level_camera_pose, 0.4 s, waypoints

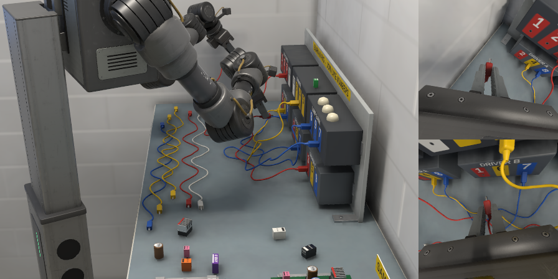R 157 675 1712, 42 85 31, 28 20 -94, 13. L 78 593 2095, 55 78 30, 45 2 -89, 13. Base. Camera 813, -1 41 91, 100 2 0
R539669678542585531528520406013 L520648774555578530545502411013 B500500500

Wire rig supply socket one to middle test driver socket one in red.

R545689692553582521503523403000 L543656765558582504502503400000
